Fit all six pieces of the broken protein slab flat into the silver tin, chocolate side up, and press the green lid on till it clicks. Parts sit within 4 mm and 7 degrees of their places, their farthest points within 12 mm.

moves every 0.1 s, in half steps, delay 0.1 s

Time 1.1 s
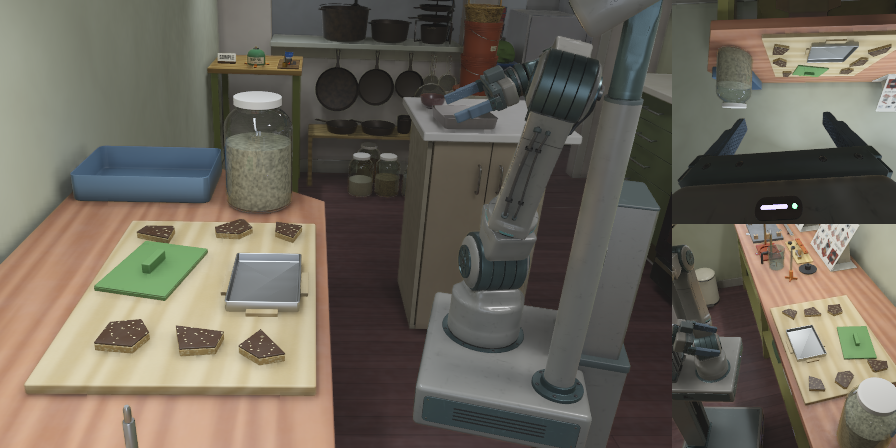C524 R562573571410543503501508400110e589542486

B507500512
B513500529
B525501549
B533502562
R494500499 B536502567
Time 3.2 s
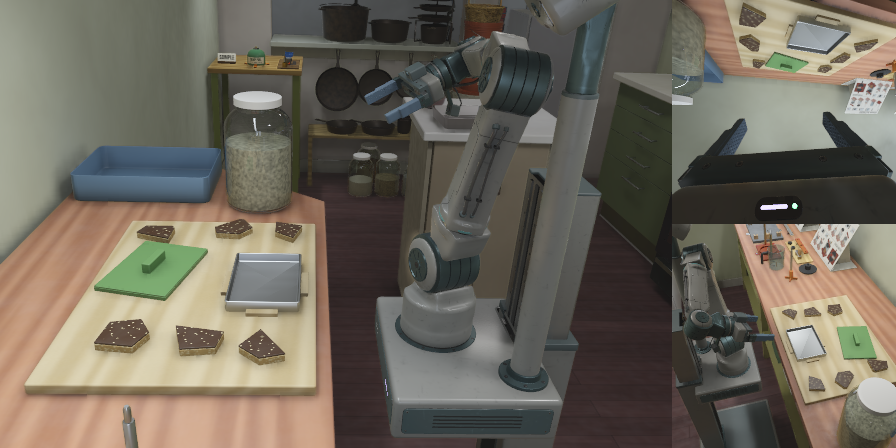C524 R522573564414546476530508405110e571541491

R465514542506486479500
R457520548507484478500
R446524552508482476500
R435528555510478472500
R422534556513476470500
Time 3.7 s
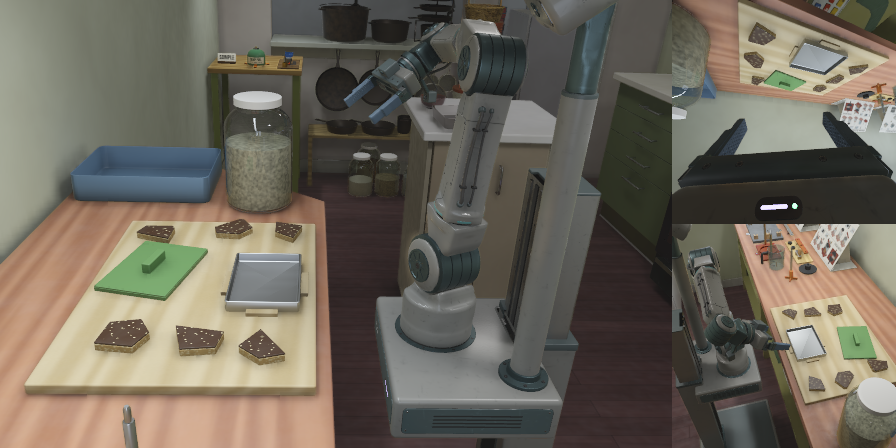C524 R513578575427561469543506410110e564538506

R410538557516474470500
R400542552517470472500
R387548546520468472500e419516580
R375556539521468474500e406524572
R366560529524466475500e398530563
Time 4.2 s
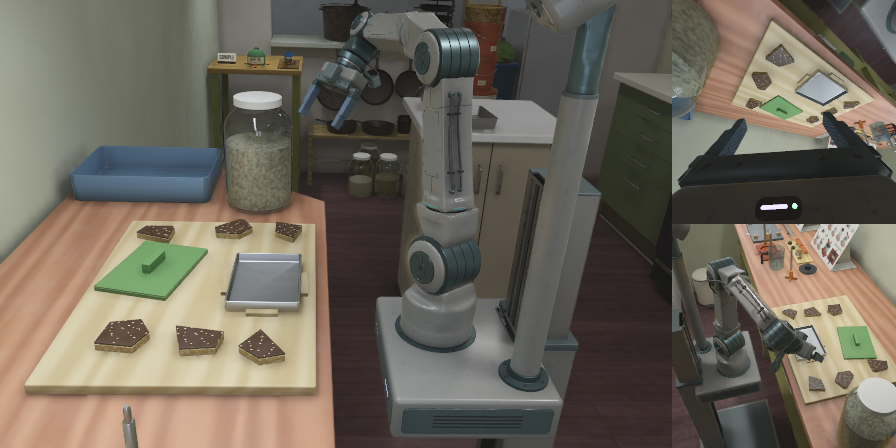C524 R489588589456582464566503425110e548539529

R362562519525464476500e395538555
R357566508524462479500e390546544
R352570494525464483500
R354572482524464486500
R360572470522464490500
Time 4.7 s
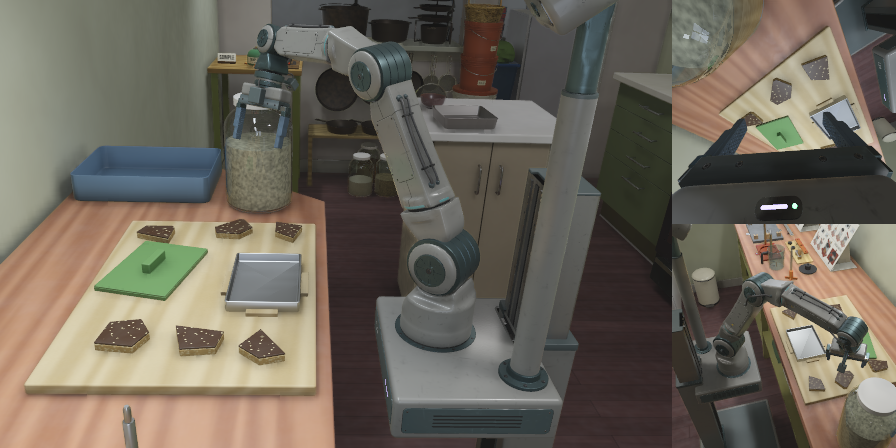C524 R453604593484595474587501451110e520550542

R366574461521466491500
R376572455520470494500
R386566448518472495500
R401560448515474497500
R414556449513476498500
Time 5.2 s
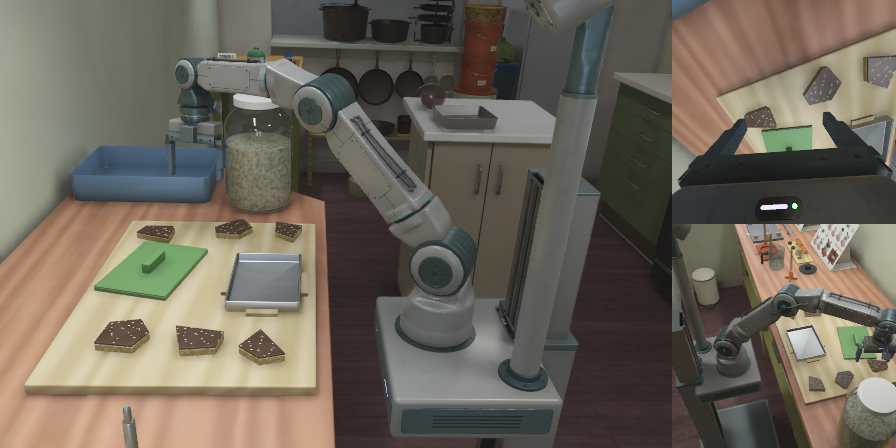C524 R419623582498599489598500479110e495567542

R429550454512480499500
R442540457510484501500
R455532465507488500500
R470522477506490501500e484520494
R484514487
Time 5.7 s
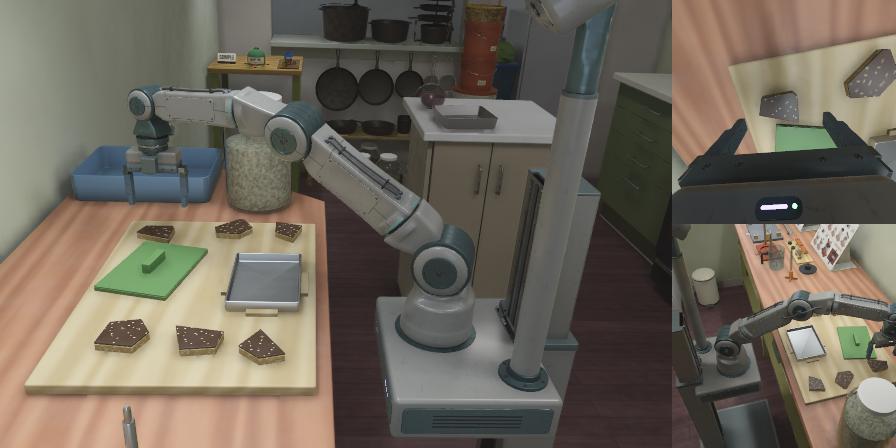C524 R401635571500600499600500496110e482579537

hold
R499500498500500500500
hold
hold
R502512499500500500480
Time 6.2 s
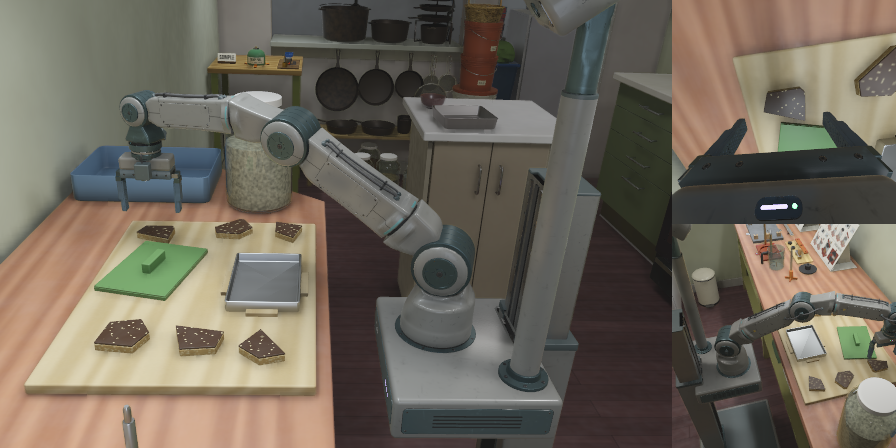C524 R399637569500600500600500498110e481580537

R502526499
R501540497
R501544497
R501538497
R499528498
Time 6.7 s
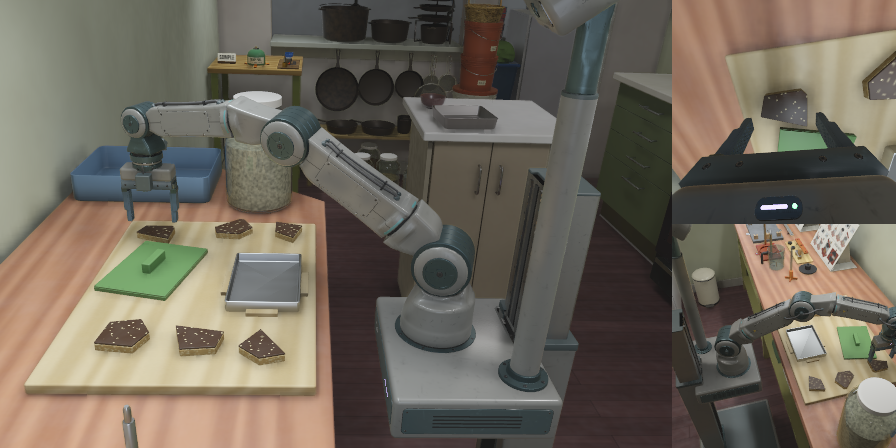C524 R399644568500600500600500498090e481580536

R500514500
hold
hold
hold
R500508500501500502497
R500514500
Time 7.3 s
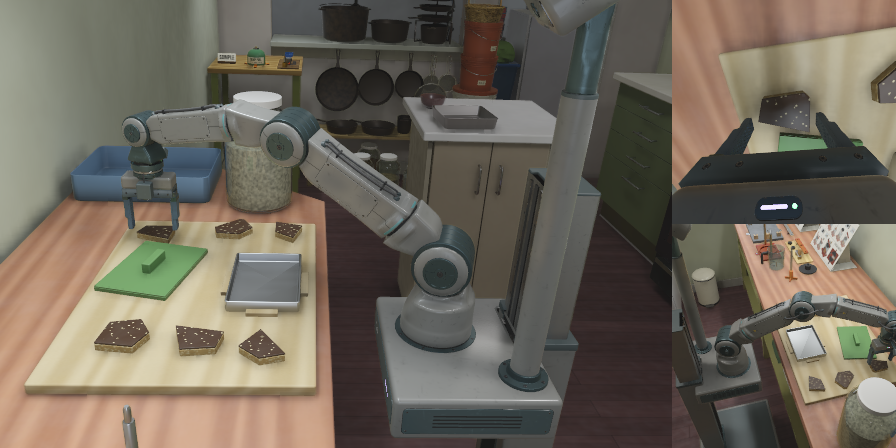C524 R399647568500600500600500498090e481580536

R502514499
R500510500500500500497
hold
R500502500500500500497
hold
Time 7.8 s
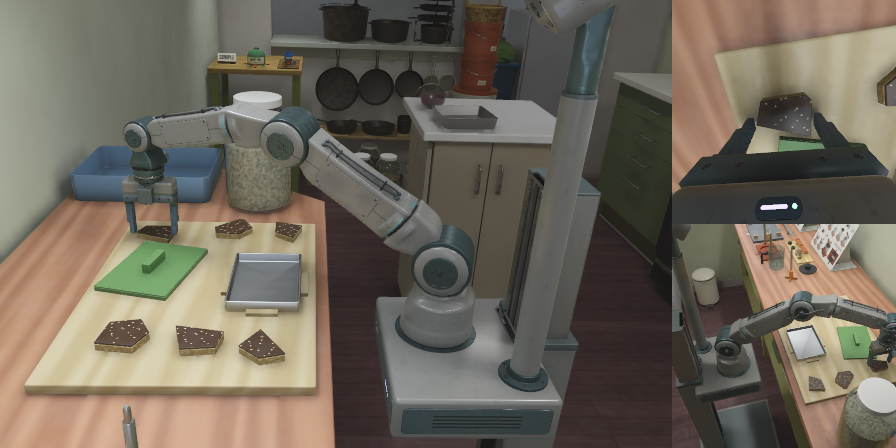C524 R399650568499600501600501498084e481580535

R500500500500500500497
hold
R500500500500500500497
hold
R500498500500500500497
hold
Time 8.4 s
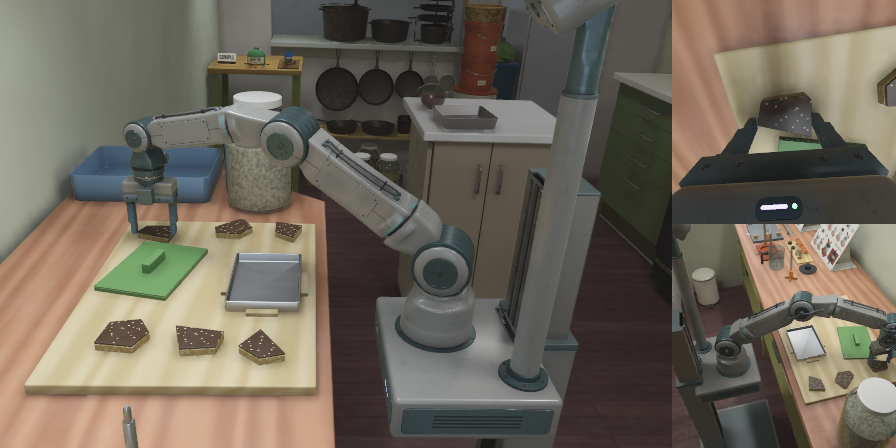C524 R400650568499600501600501498079e481580535

R500500500500500500497
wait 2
R500478500
R502456499
R509440492
R518442481500498500500
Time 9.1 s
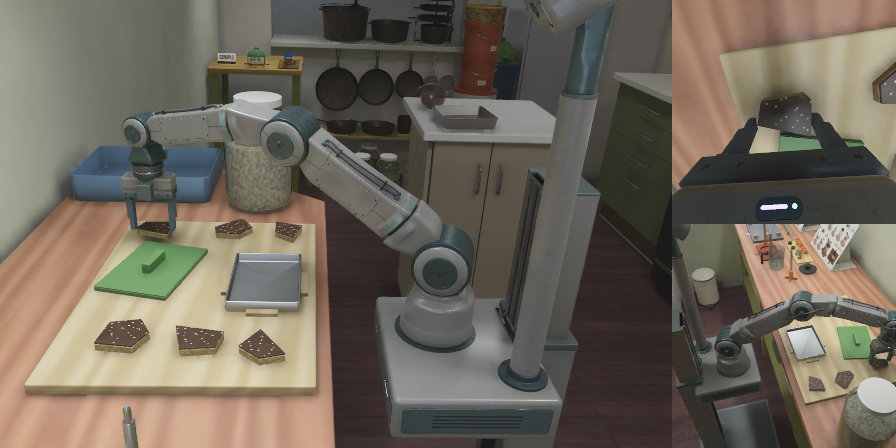C524 R399646568499600501600501498078e481579535

R532454462500494500500
R546470446500492500500
R558486435500490500500
R564496429500490500500
R566500425500490500500
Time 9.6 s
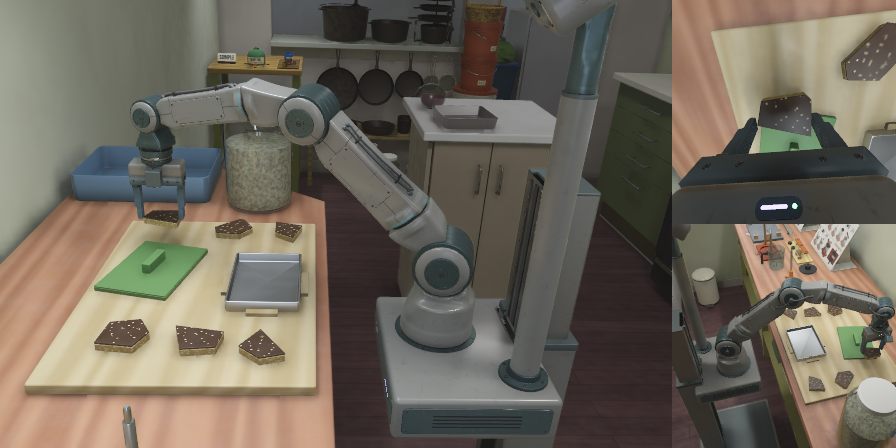C524 R409636558499600501600501503078e491565528

R567498424499490498500
R569498423499488498500
R567498424500488500500
R567498424500490500500
R567498424499490498500
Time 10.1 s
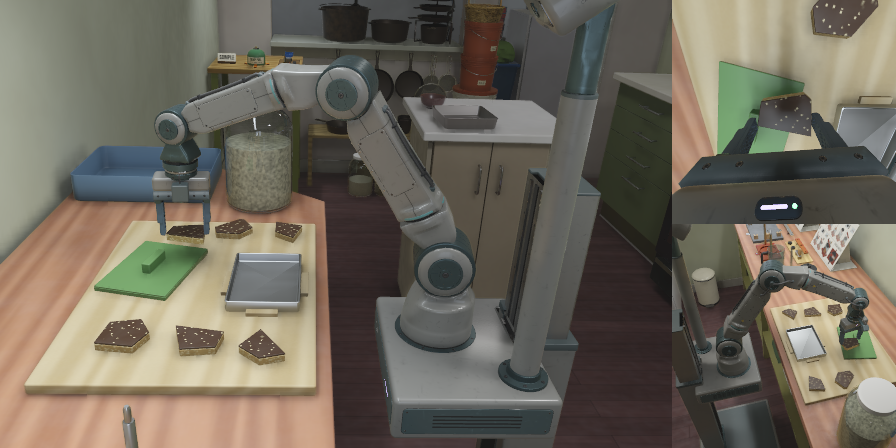C524 R426637538499600500599501513078e508551518

R567500424499488498500
R566500423500488500500
R567498424500490500500
R567498424499490498500
R567500424499490498500
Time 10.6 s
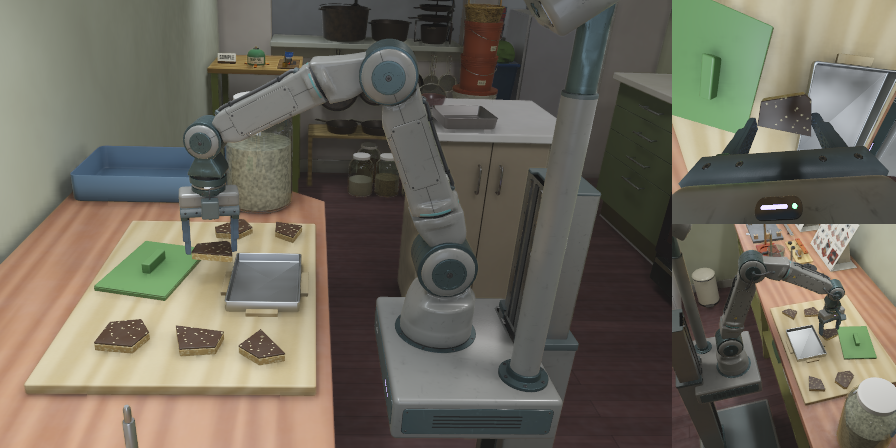C524 R444636519499600500597501523078e525543513

R566500425500490500500
R557504434500490500500
R547512447500492500500
R532520462501494497500
R522524476
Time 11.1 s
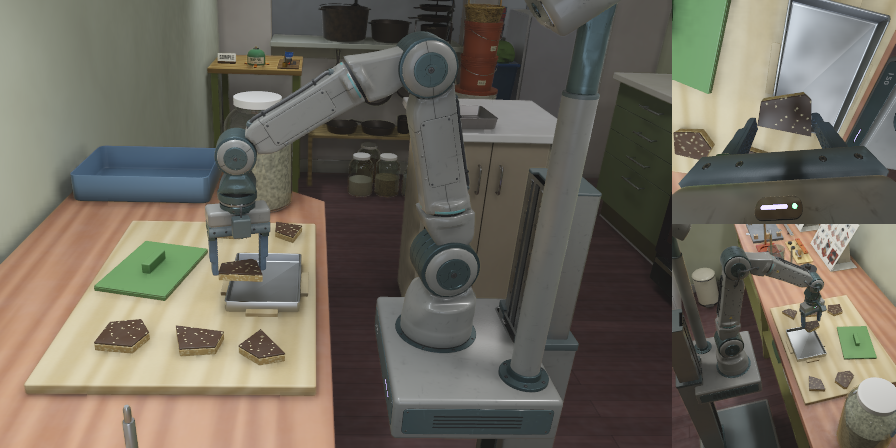C524 R460638501498600500595501531078e538539510

R509522489
R503518498
R500510500
hold
hold
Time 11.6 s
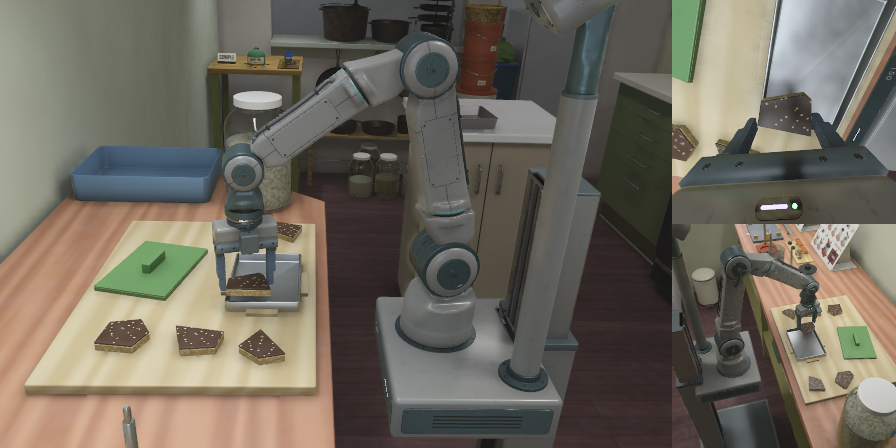C524 R463643498500600501595500532078e538540510

hold
R502500499498498501500
R504502499
R503504501
R501506502
R500510500
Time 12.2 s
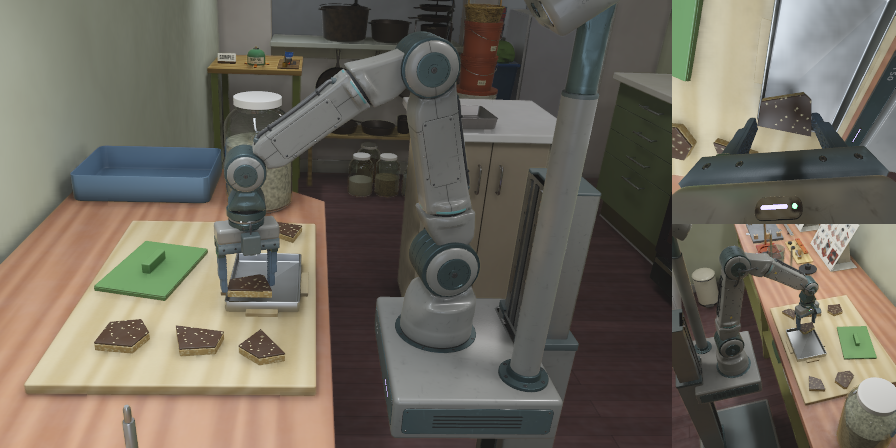C524 R463643498499600500594501533078e538539510

R500512500
R500512500
R499512498
R499512498
R499510498
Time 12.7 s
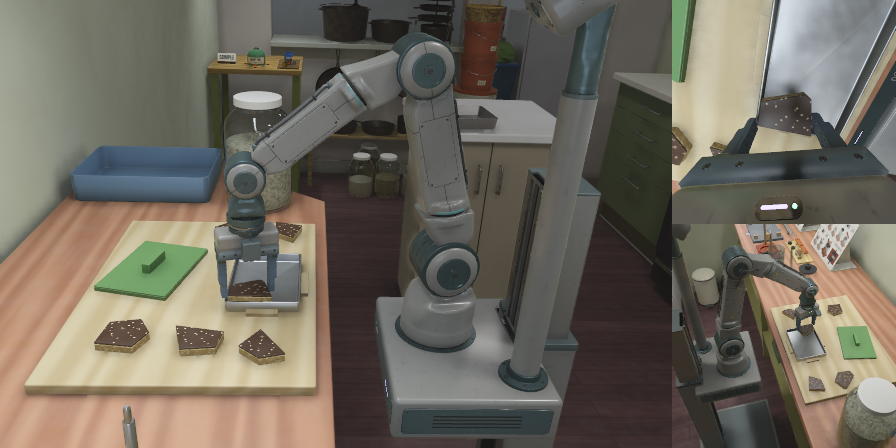C524 R463646498499600500594501533078e537540509

R499506498
R499502498
hold
R500500500
hold
R500500500
R500500500500500500507
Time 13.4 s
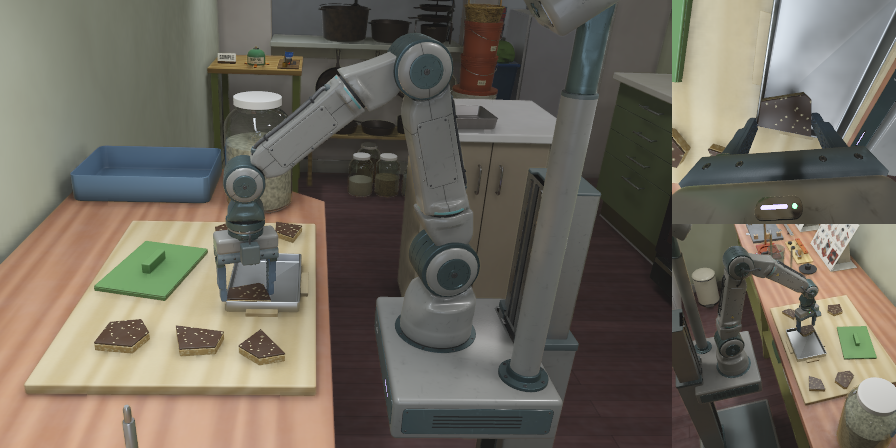C524 R463648497499600500594501533078e535540509

hold
hold
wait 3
R500494500
R499488498500500500503
R493482490
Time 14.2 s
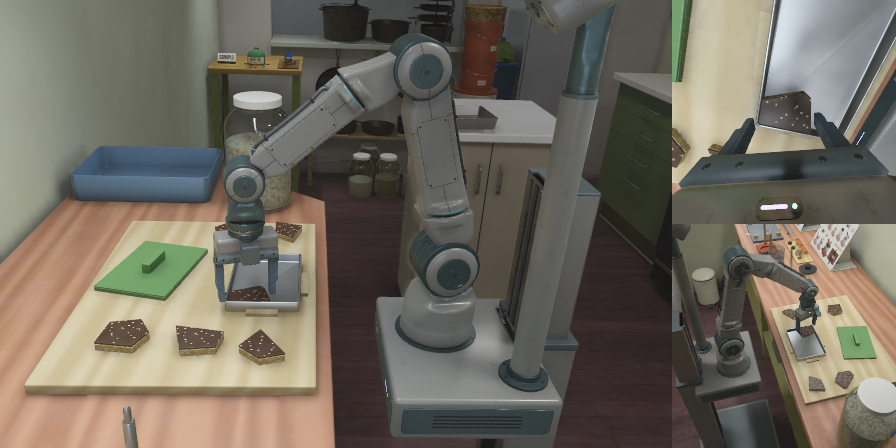C524 R463647497499600500594501533085e535540509

R486482476
R474488453
R466494434500502500500
R455502417500504500500
R452506409
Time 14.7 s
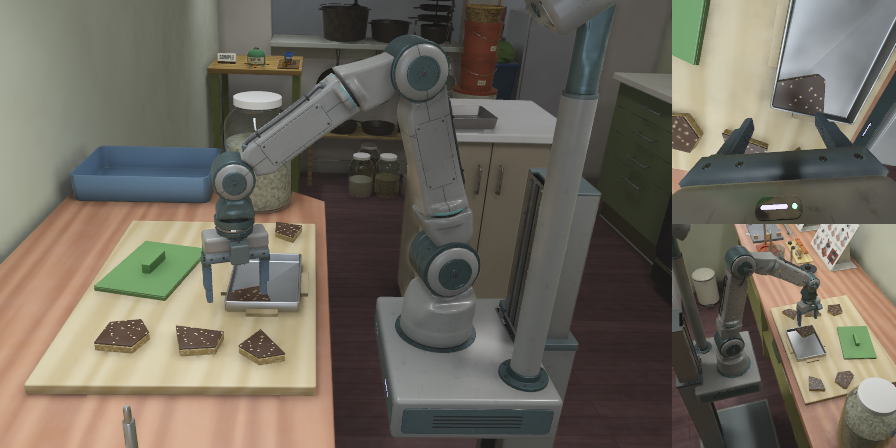C524 R458644489499600500594501533088e532541507

R455512417499502498500
R464516431
R475514452500502500500
R483510468
R491506487
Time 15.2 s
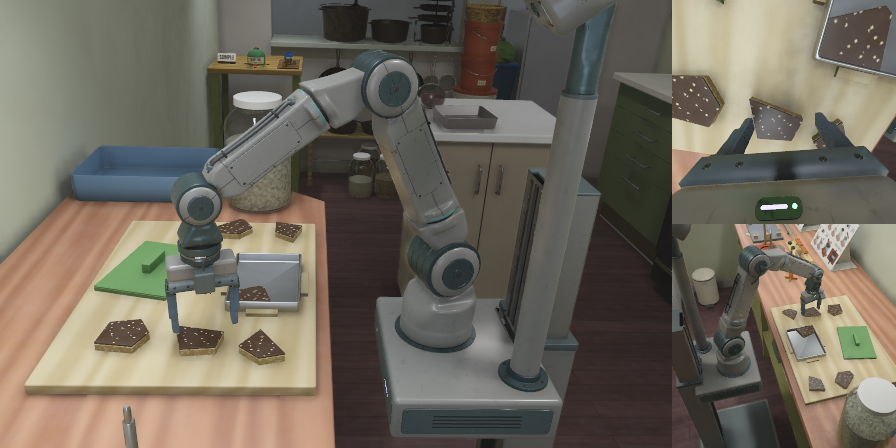C524 R448647469500600500595500531088e519546499

hold
hold
hold
hold
R500500500
R502504499500500500497
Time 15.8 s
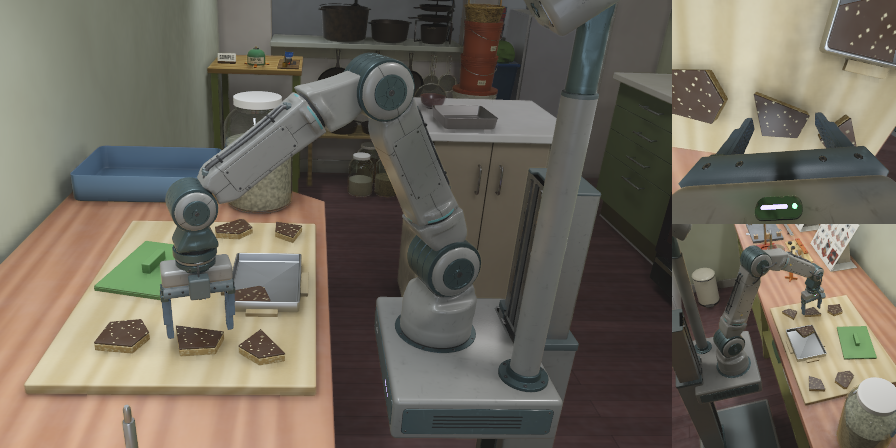C524 R447648468500600500595500531088e518547498

R502510499
R502514499500500500497
R500512500
R500508500500500500497
hold
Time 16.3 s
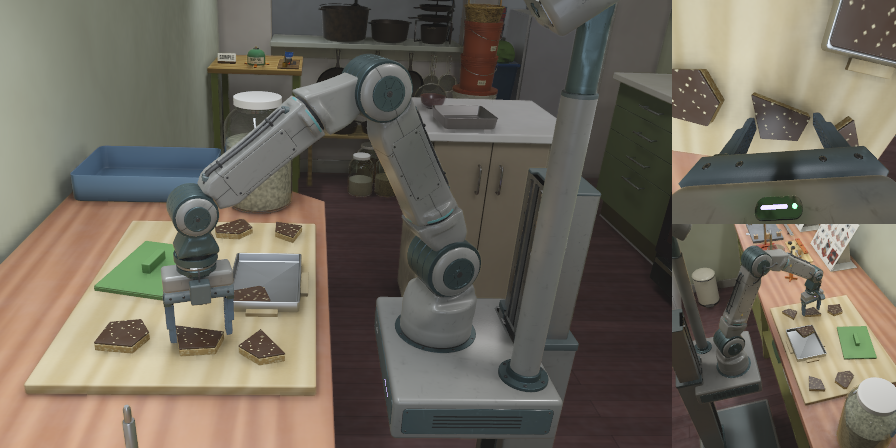C524 R447650467500600500595500531079e517547498

R500502500500500500497
hold
R500500500500500500497
hold
R500500500500500500497
hold
R501500502500500500497
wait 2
R498500501
R498498501
R500484500
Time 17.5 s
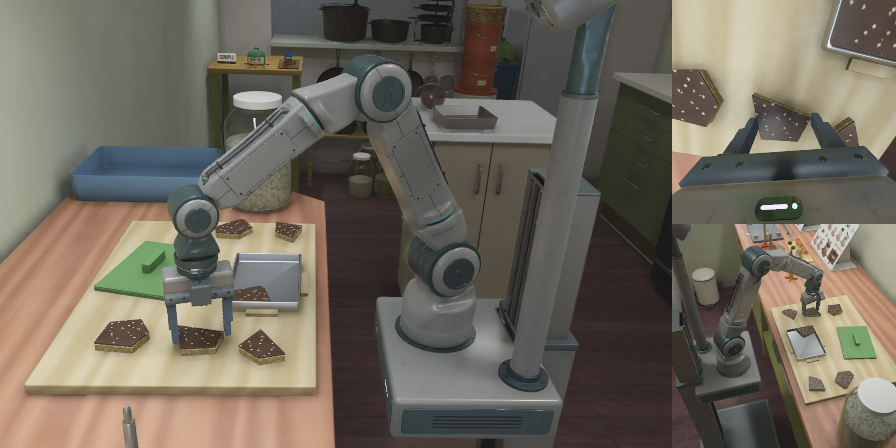C524 R447650467500600500595500531076e517547498

R501470502500502500500
R508460509498510501500
R518460519500520500500
R532468534500536500500
R544478545500550500500
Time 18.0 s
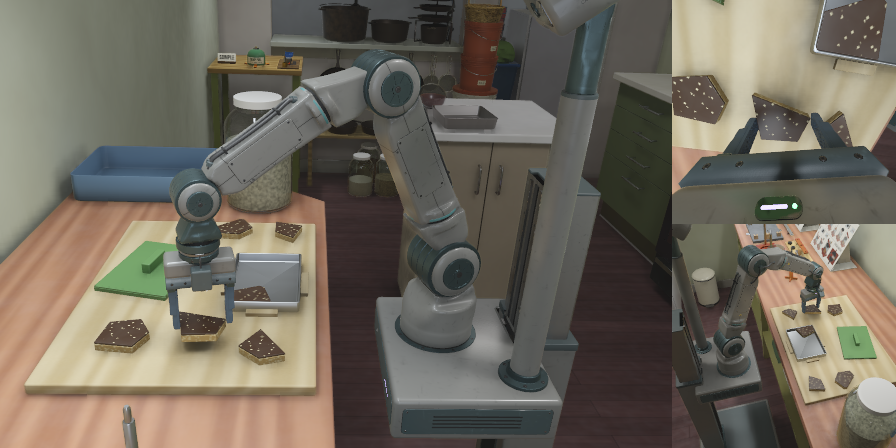C524 R449643469500600500597501524076e521545500

R556490559500564500500
R563496566500572500500
R567498568500576500500
R568498570500578500500
R566500571501578497500
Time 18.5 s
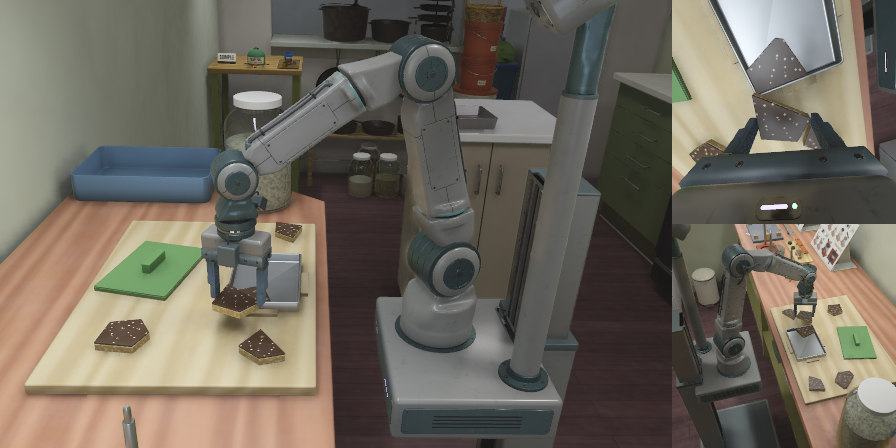C524 R463641484499600500595501468076e537540506

R565500570501576497500
R557502561502566499500
R546504548500554500500
R532508534500538500500
R520510523502524499500
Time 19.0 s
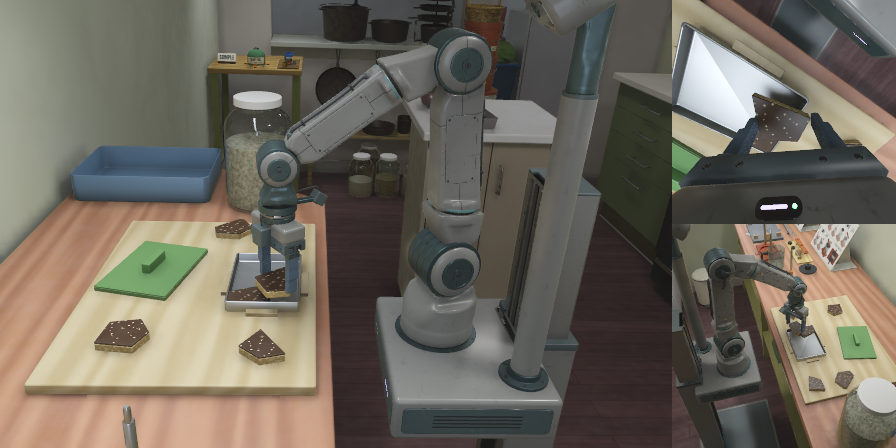C524 R478641501500600499558500419076e553538513

R509510511502512499500
R502508503
R500504500
hold
hold
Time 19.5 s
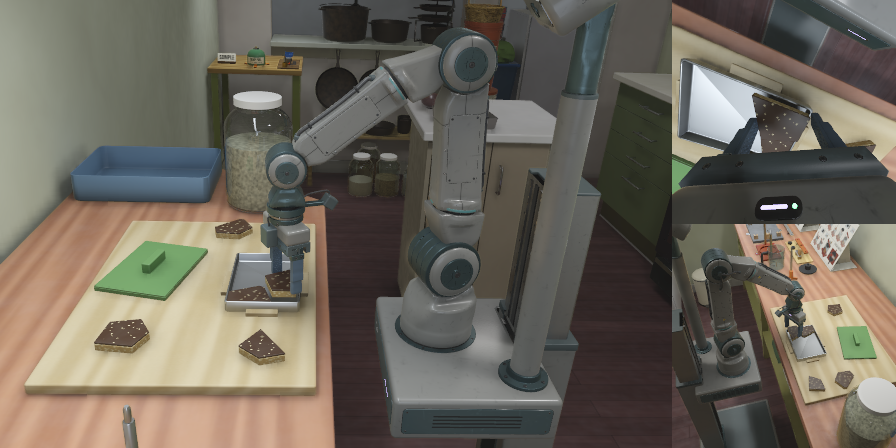C524 R481643503500600500548500412076e554538513

hold
R500500500
R500502500
R500504500
R500506500
R500508500
R500510500
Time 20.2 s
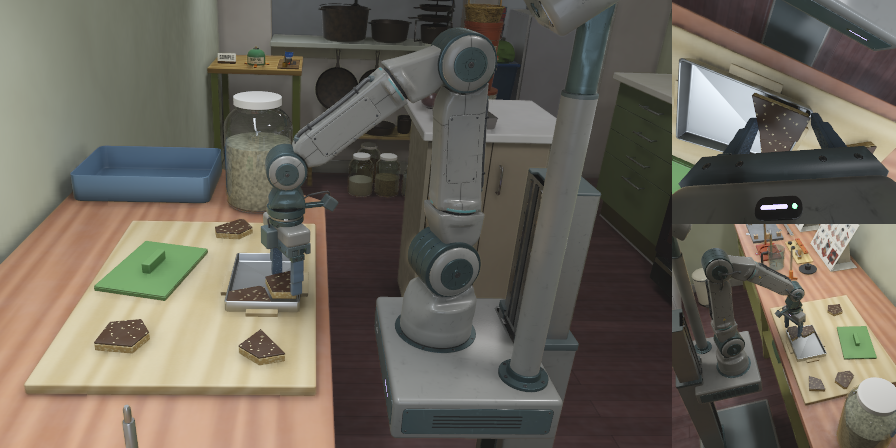C524 R481644503500600500549500413076e554538513

R500512500
R500512500
R501510497
R501508497
R501506497
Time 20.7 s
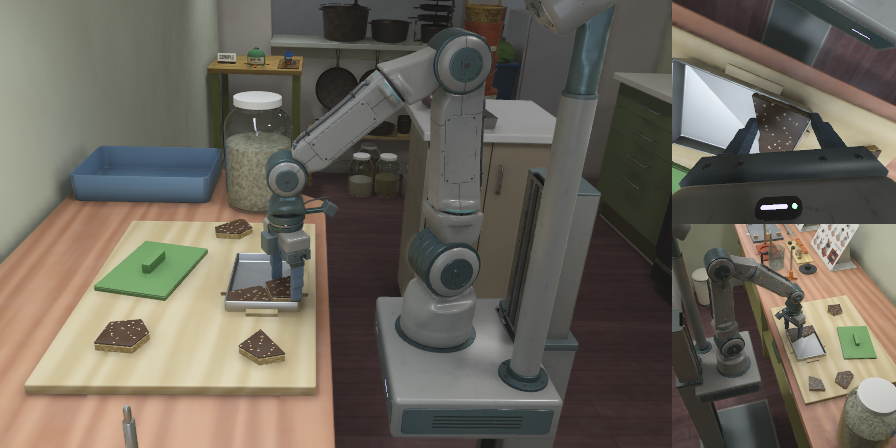C524 R481647503500600500549500413076e552538513

R501504497
hold
hold
hold
R500500500498500501507
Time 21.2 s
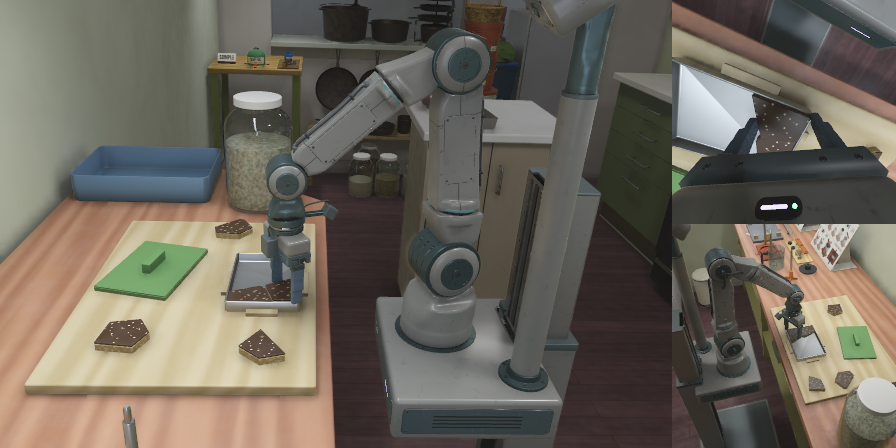C524 R481648503500600500549500413076e551538513

hold
R501500502500500500500
hold
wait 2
R500492500
R499486498500500500504
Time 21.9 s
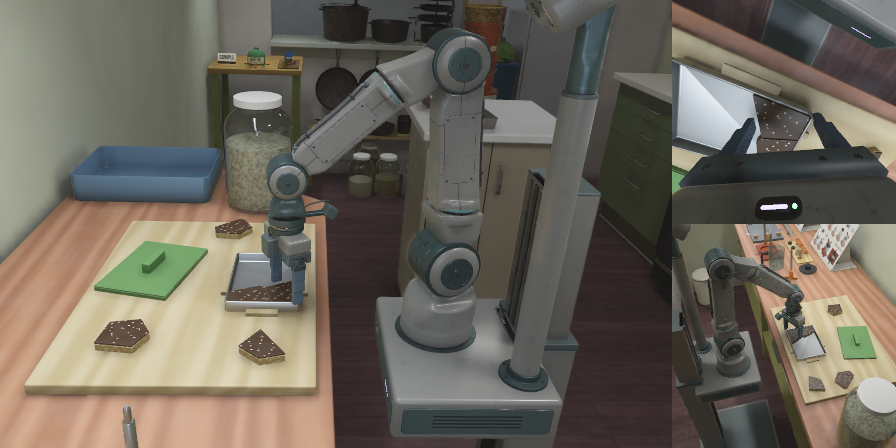C524 R481648503500600500549500413083e552538513

R498482487500496500500
R497484473500490500500
R494486451500484500500
R489492433500478500500
R486496413500472500500
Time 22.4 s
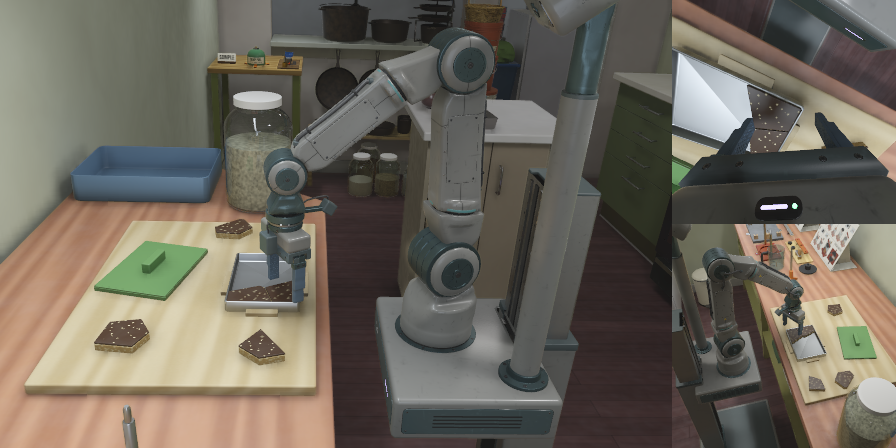C524 R481644498500600500554500416087e553538512

R485500405500468500500
R486504399500466500500
R487508401500466500500
R488512412500470500500
R490516430498476501500
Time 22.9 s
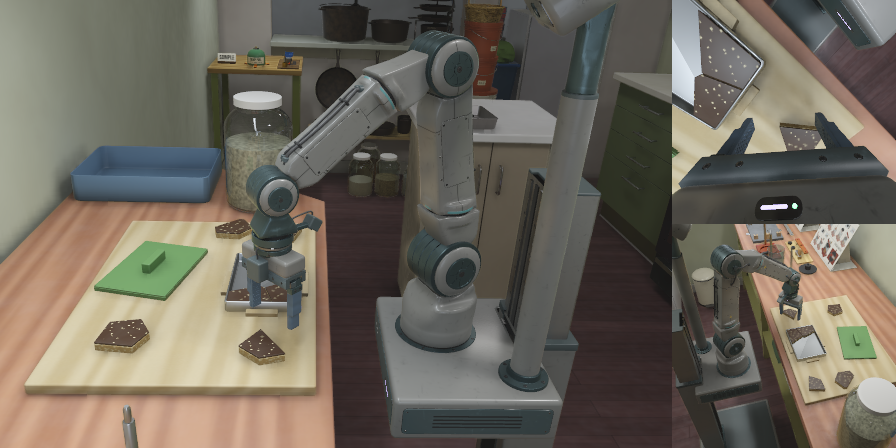C524 R477645473500600500575500434087e543539506

R494514451498484501500
R495512467498490501500
R496506483
R499502496500498500500
hold
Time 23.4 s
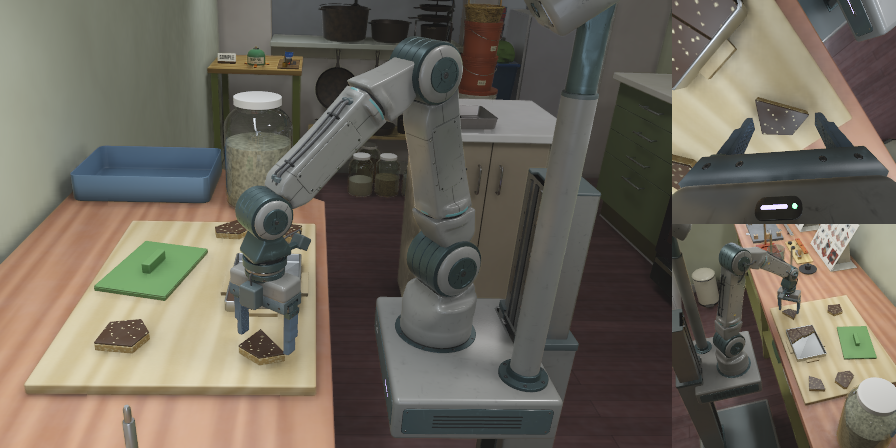C524 R475648461499600500584501445087e537540501

hold
R500506500499500498497
R500514500
R498516501499500498497
R500510500
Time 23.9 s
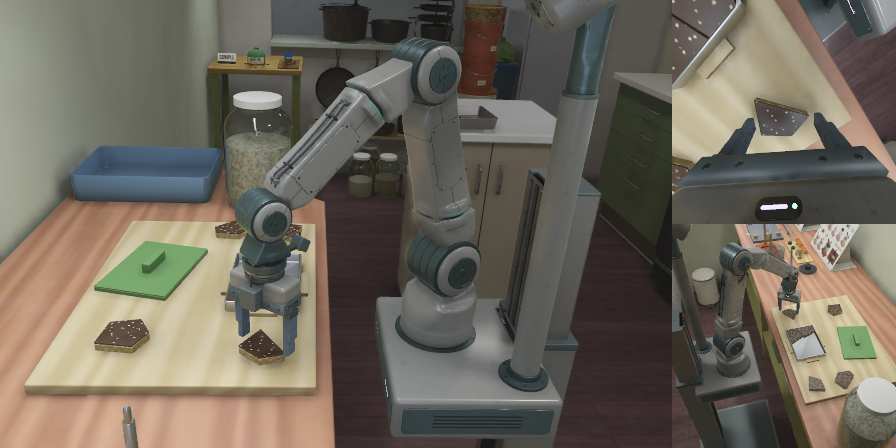C524 R476649461500600500584500445084e536541501

R500504500498500501497
hold
R500500500500500500497
hold
R501500502500500500497
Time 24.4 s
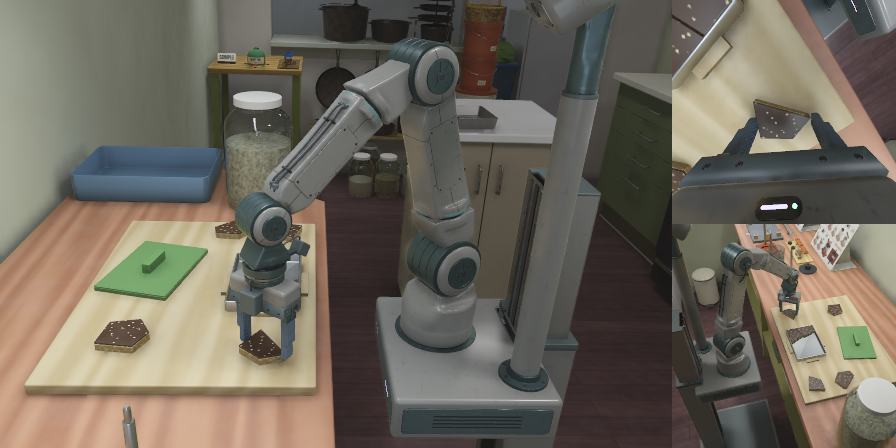C524 R476650461500600499584499445077e535541501

hold
R500500500500500500497
hold
R500500500500500500497
hold
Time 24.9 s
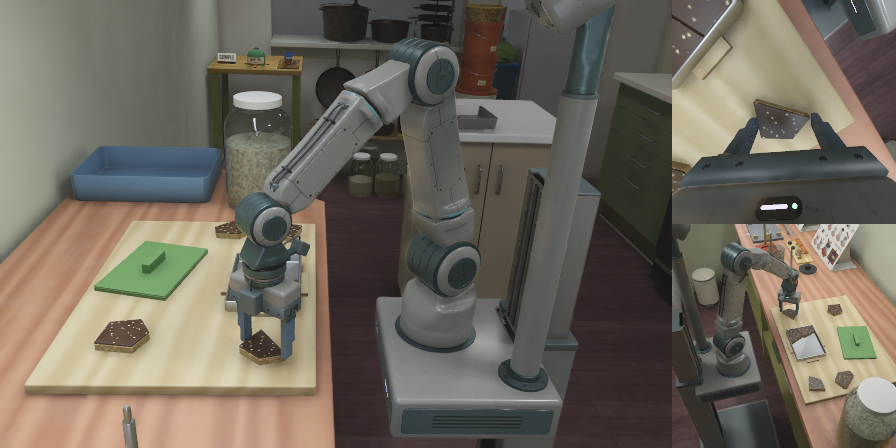C524 R476650461500600499584499445075e535541501

hold
R500484500
R499468503500498500500
R498458508500490500500
R495460518500476500500
R489468531500458500500
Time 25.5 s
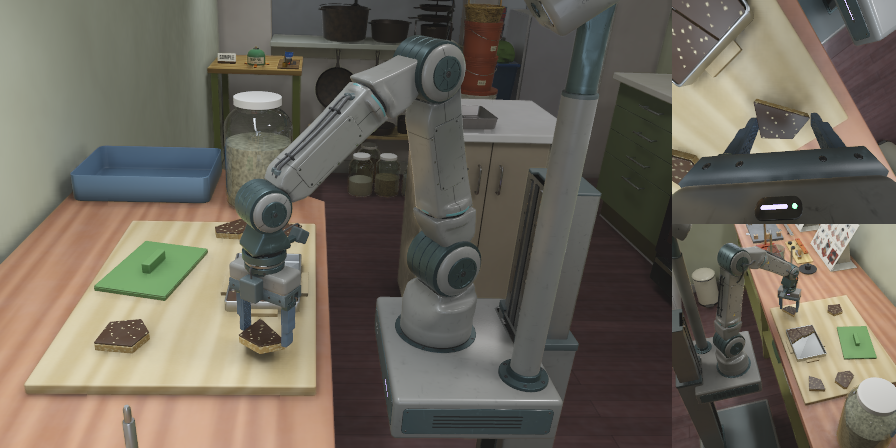C524 R475644462500600499586499450075e538540502

R485480546500442500500
R483490557500426500500
R480496564500416500500
R479500566500410500500
R478500568500410500500
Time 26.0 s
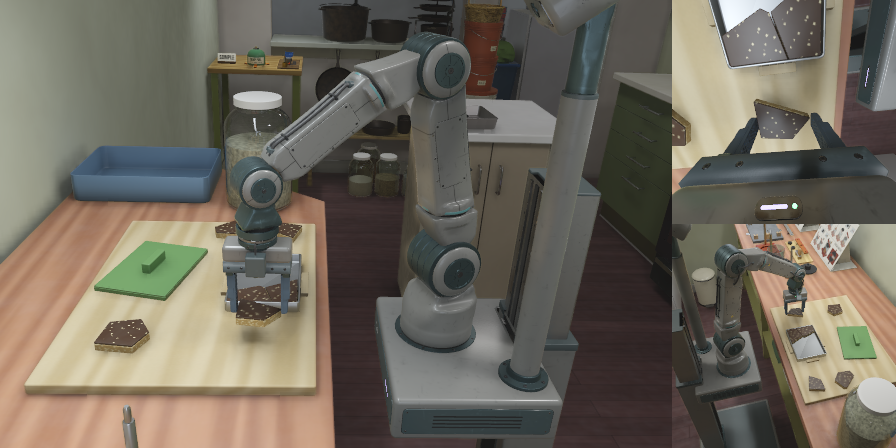C524 R471640475500600499600500508075e541539506

R479500566500410500500
R479500566500410500500
R479500566501410502500
R478500568501410502500
R479500566502410499500
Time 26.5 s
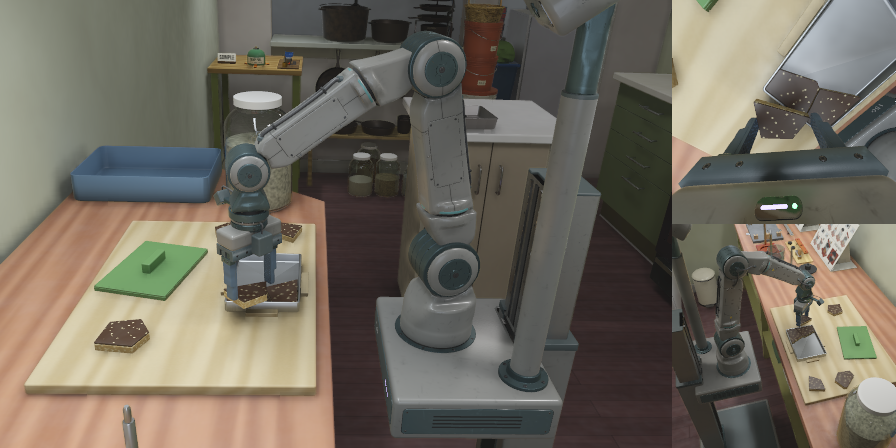C524 R465641493500600500564500577075e540539509

R479500566502410499500
R478500568500410500500
R479500566500412500500
R483502557500422500500
R485504546501434502500
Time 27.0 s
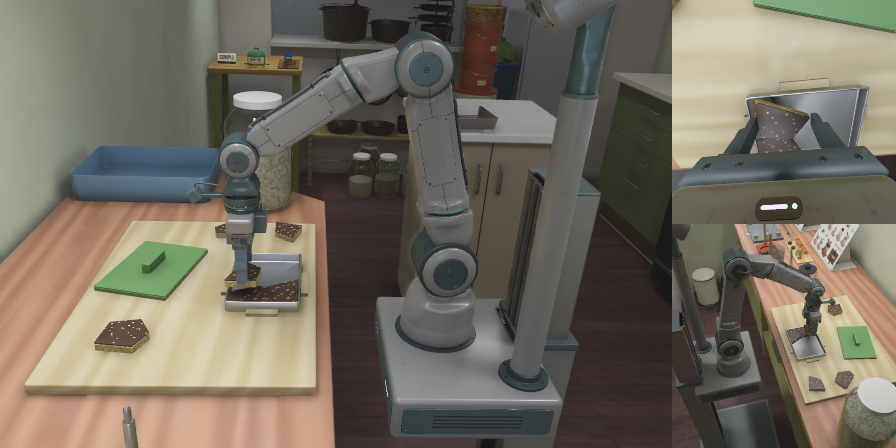C524 R460641510500600500490500600075e537540512

R490508533501454502500
R494510521500470500500
R497510509500486500500
R498508504
hold
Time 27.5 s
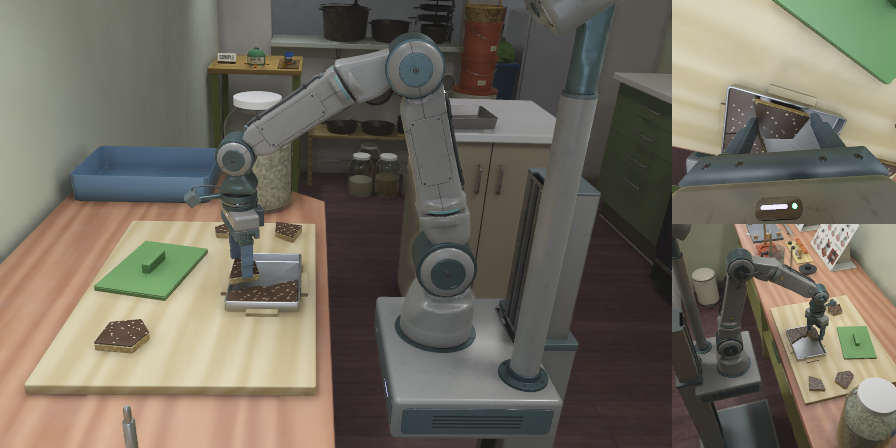C524 R458643516500600500461499592075e534540513

R500502500
hold
hold
R500500500500498500500
R500502500
R500504500
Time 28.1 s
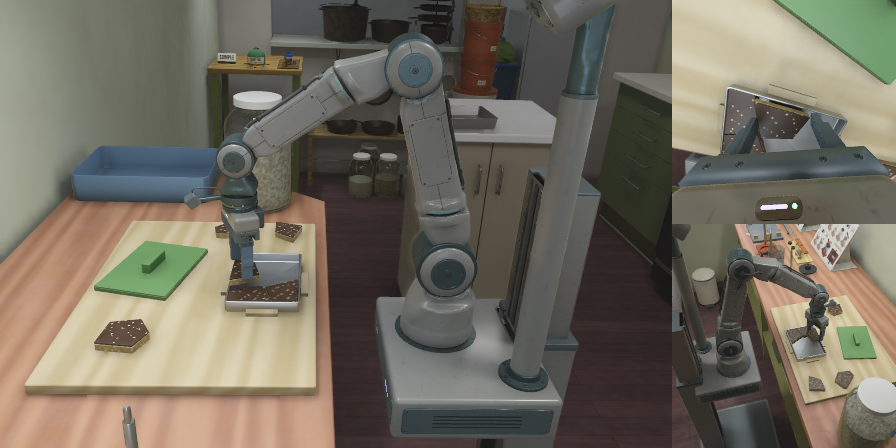C524 R458643516500600501460499592075e534540513

R500506500
R501508502
R500510500
R500512500
R499512498
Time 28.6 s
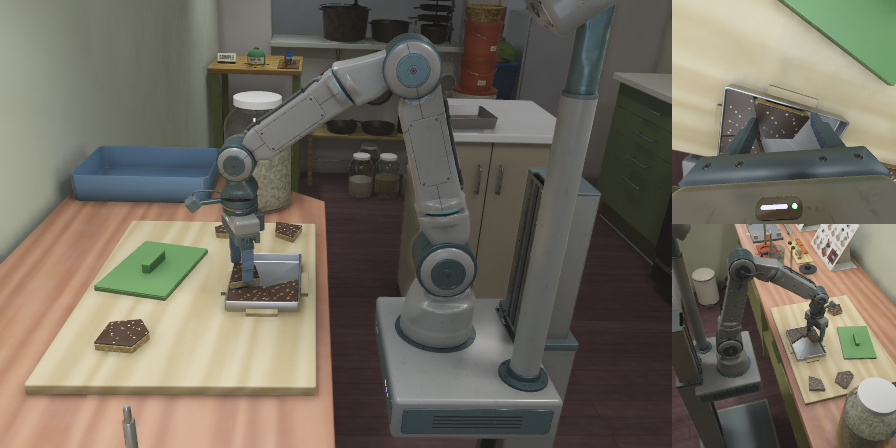C524 R458645516500600501460499592075e533541513

R499510498
R498508497
hold
R499504498
hold
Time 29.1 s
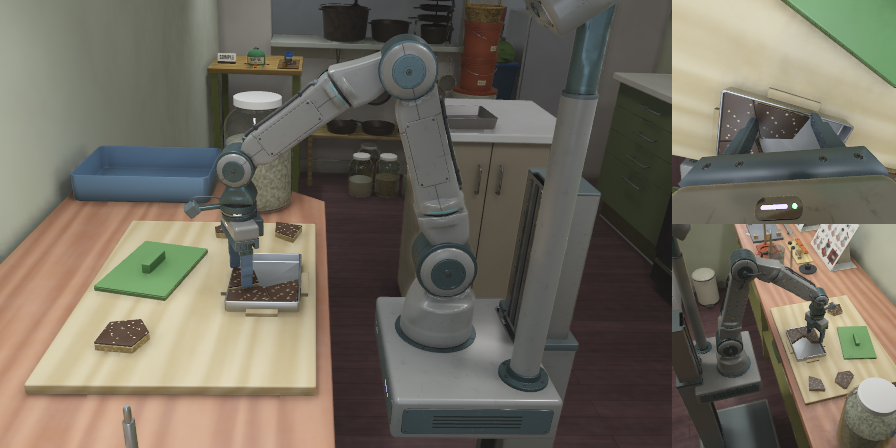C524 R457648516500600501460499592075e531541513

hold
hold
R500500500500500500507
hold
hold
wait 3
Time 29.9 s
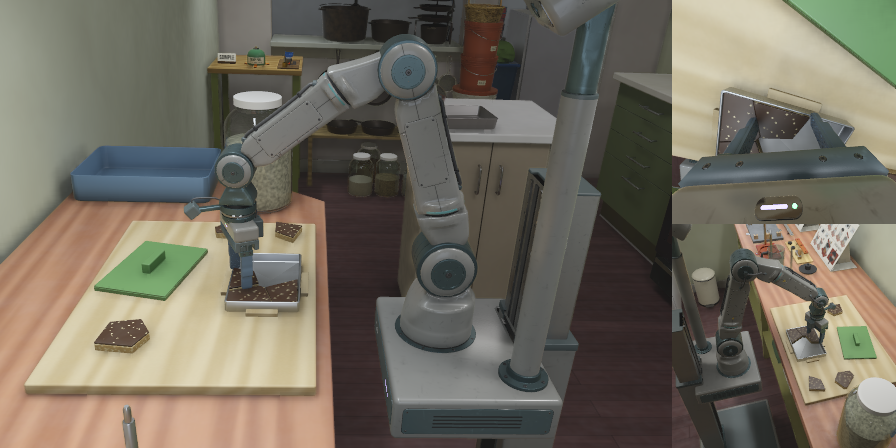C524 R457648515500600501460499592082e531541513

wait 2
R500492500
R501486502500500500497
R503482512500506500500
R510484527500512500497
R518486548500522500500
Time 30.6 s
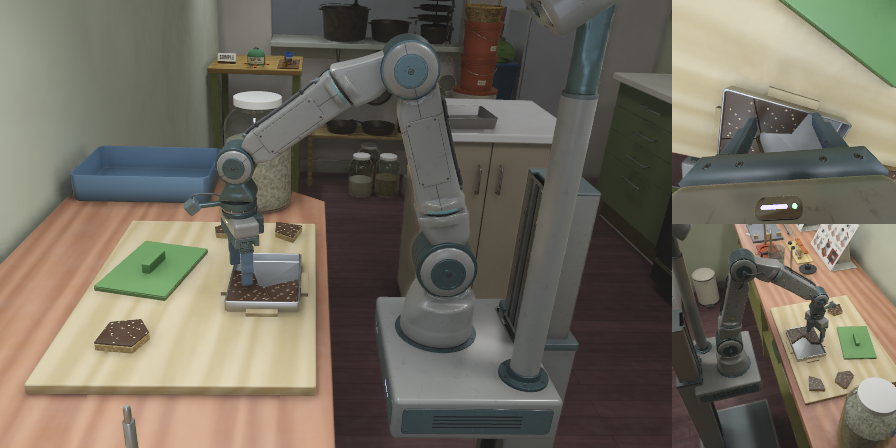C524 R458646516500600501461499592079e532541513

R525490567500532500500
R530496586500542500500
R534500595500546500500
R537500600500548500500
R537500600500548500497
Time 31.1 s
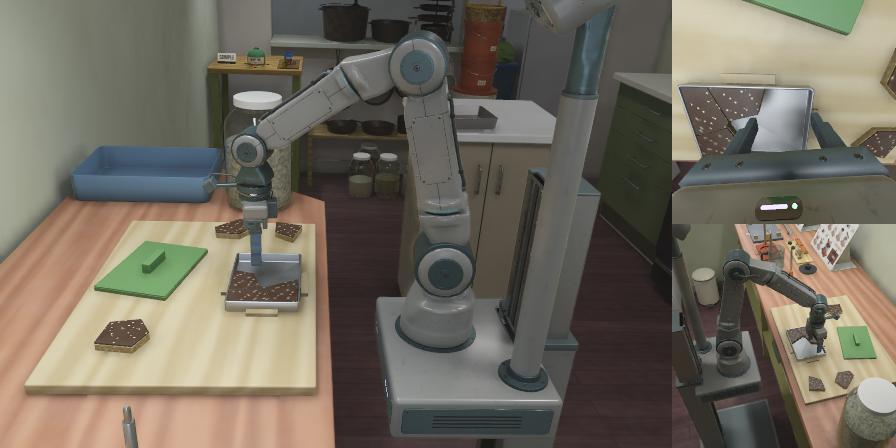C524 R464644534500600500490500600076e537540516

R537500600500548500500
R535500599500548500500
R535504599500548500500
R535508597502546499500
R533512586502540499500
